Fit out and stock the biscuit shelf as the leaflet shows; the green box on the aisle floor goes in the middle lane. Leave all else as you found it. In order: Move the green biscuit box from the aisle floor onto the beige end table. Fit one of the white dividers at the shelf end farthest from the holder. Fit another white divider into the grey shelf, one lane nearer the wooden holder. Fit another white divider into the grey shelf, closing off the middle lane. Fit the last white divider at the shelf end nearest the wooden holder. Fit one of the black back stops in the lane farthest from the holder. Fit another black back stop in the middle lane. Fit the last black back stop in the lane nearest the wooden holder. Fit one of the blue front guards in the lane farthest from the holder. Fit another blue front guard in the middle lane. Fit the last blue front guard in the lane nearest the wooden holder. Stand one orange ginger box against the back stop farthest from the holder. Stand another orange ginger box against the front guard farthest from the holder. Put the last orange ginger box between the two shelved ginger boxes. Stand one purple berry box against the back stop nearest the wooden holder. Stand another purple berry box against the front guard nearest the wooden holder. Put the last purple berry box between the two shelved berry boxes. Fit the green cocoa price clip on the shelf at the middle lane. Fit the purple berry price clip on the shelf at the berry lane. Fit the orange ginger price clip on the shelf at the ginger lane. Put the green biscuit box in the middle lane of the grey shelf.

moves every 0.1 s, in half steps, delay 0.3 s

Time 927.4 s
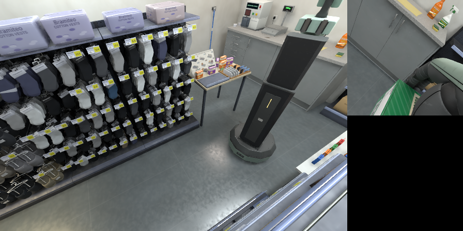C545 R830723625500600500582500557100t520493649i531613650m508613650r486551568e762722557

B516501569
B516501570
B516501570
B516501570
B516501570
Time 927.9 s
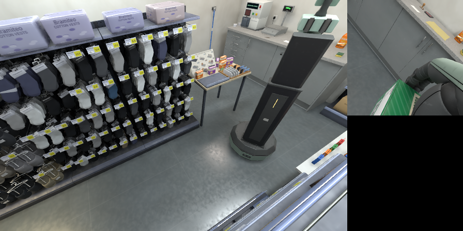C545 R811723650500600500565500576100t520493649i531613650m508613650r486551568e762722568

R500498500 B516501569
B516501568
B515501567
B515501566
B514501564
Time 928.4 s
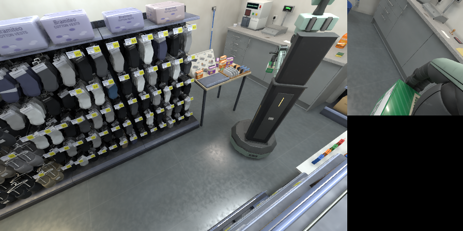C545 R785723671500600500543500590100t520493649i531613650m508613650r486551568e760722579

B514501562
B514501559
B513501556
B512501553
B511501550
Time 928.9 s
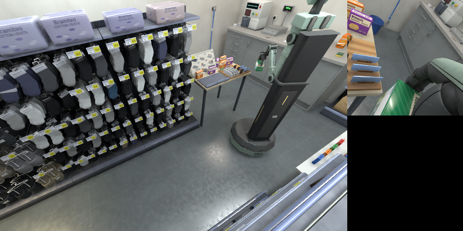C545 R756723683500600500519500598100t520493649i531613650m508613650r486551568e754722588

B511501547
B510501542
B509501538
B507501534
R502498499 B507501530
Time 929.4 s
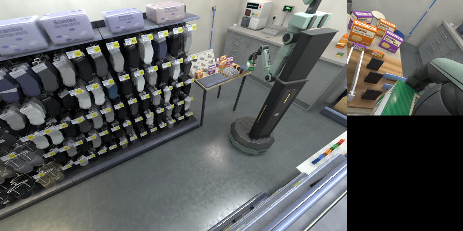C545 R731723688500600500499500600100t520493649i531613650m508613650r486551568e749722594

B506501525
B505501520
R501500502 B503501516
R503500501 B502501511
B501501506
